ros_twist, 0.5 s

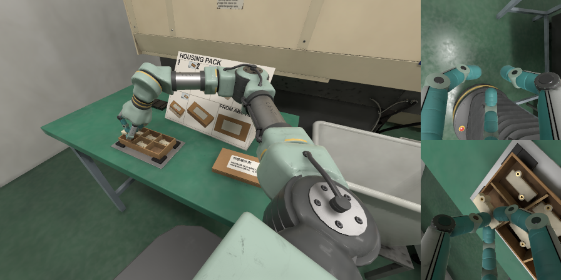R 618 -217 67, 47 29 -84, -76 -35 -54, 10, tips 0 -9 142, 14 4 145, -15 5 145. L 430 311 70, 47 -27 -84, 57 -63 52, 31, tips 0 23 146, 20 -12 147, -20 -12 146. Base. Head -48 41. Camera 81 -62 440, 50 -56 -66, -74 -67 0

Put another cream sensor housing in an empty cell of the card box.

right_twist: {linear: {x: 0.016, y: 0.002, z: -0.013}, angular: {x: -0.17, y: 0.67, z: 0.08}}
right_gripper: {position: 0.000}
right_thumb: {thumb_x: 0.000, thumb_y: 0.003, thumb_z: 0.001}
right_index: {index_x: 0.006, index_y: -0.007, index_z: 0.002}
right_middle: {middle_x: -0.004, middle_y: -0.005, middle_z: 0.002}
left_twist: {linear: {x: 0.000, y: -0.001, z: 0.000}, angular: {x: 0.00, y: 0.00, z: 0.00}}
left_gripper: {position: 0.031}
left_thumb: {thumb_x: 0.000, thumb_y: 0.000, thumb_z: 0.000}
left_index: {index_x: 0.000, index_y: 0.000, index_z: 0.000}
left_middle: {middle_x: 0.000, middle_y: 0.000, middle_z: 0.000}
cmd_vel: {linear: {x: 0.000, y: 0.000}, angular: {z: 0.000}}
head: {pan: 0.00, tilt: 0.00}
